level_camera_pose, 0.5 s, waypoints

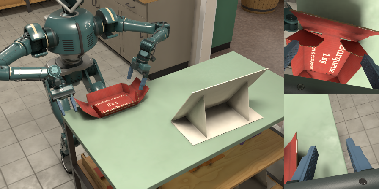R -352 998 1286, 39 66 -65, -86 0 -51, 50. L -42 970 1497, -31 93 -18, 53 1 -85, 110. Base. Camera 1862, 0 57 82, 100 0 0
R412749571539566435414500449050 L490742624469593482553501415110 B500500500

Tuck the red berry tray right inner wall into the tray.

R419745576539566436415500448050 L485748622469593482553501416099
